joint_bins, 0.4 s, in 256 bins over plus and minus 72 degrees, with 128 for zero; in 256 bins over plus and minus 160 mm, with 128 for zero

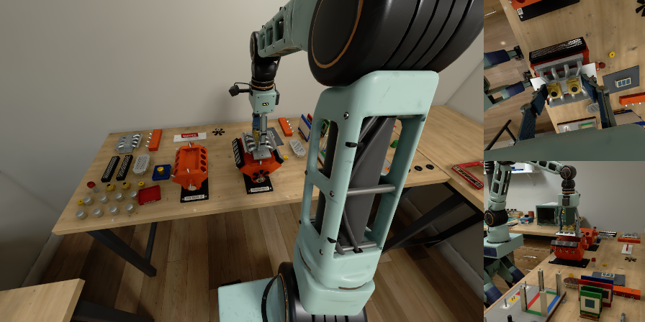R joints 10 17 11 94 -3 70 -89, 503 -12 989, -1 0 -100, 100 1 -1, 79. Torso joints 254. Base. Camera 1 123 1392, 70 -11 -71, -15 -99 0

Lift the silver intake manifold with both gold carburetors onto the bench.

140 124 123 128 130 131 111 131 128 128 128 128
